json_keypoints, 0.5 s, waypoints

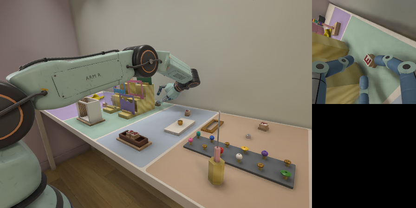R 677 186 54, 5 85 -52, -3 -52 -85, 43, tips 0 -30 147, 26 15 146, -25 15 147. Base. Camera -43 -415 301, 71 64 -29, 65 -76 -6
{"arm": {"points": [671.0, 84.0, 116.0, 677.6, 202.7, 80.7, 675.6, 170.0, 26.7], "thumb": [0.0, -29.6, 146.7], "index": [25.6, 15.1, 146.4], "middle": [-25.4, 14.7, 146.7]}, "base": [0.0, 0.0, 0.000]}

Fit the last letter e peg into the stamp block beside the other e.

{"arm": {"points": [673.6, 112.9, 93.4, 679.8, 231.8, 58.2, 678.0, 199.0, 4.1], "thumb": [0.0, -30.1, 146.7], "index": [25.8, 14.5, 146.6], "middle": [-25.7, 15.0, 146.8]}}
